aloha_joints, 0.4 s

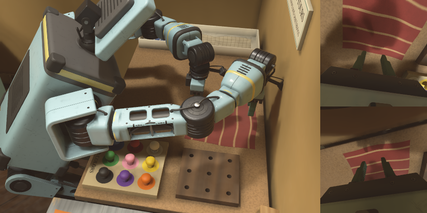R joints 131 21 -85 54 90 -98 59, 678 -202 874, 1 1 -100, -43 -90 -1, 43. L joints 134 -6 -87 71 98 -94 51, 503 -109 873, 0 0 -100, -45 -89 0, 43. Torso joints 266. Base. Camera 113 -1002 1730, 20 71 -67, 96 -27 -1
[2.345, -0.110, -1.522, 1.244, 1.705, -1.643, 0.891, 0.39, 2.289, 0.372, -1.482, 0.948, 1.579, -1.712, 1.030, 0.39, 0.266, 0.000, 0.000, 0.000]

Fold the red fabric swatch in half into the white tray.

[2.294, -0.144, -1.547, 1.217, 1.665, -1.603, 0.899, 0.42, 2.237, 0.417, -1.483, 0.991, 1.554, -1.671, 1.024, 0.42, 0.266, 0.000, 0.000, 0.000]
